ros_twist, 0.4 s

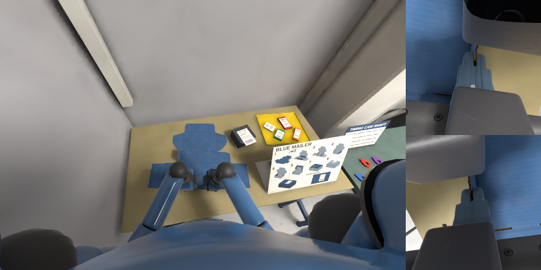R 333 -48 937, 4 34 -94, 99 -11 1, 2. L 339 13 934, -2 -24 -97, -99 10 -1, 2. Base. Head -6 56. Camera 100 -8 1759, 56 -6 -83, -10 -99 0

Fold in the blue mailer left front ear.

right_twist: {linear: {x: -0.001, y: 0.000, z: 0.000}, angular: {x: 0.00, y: 0.00, z: 0.00}}
right_gripper: {position: 0.040}
left_twist: {linear: {x: 0.000, y: 0.000, z: 0.000}, angular: {x: 0.00, y: 0.00, z: 0.00}}
left_gripper: {position: 0.000}
cmd_vel: {linear: {x: 0.000, y: 0.000}, angular: {z: 0.000}}
head: {pan: 0.00, tilt: 0.00}
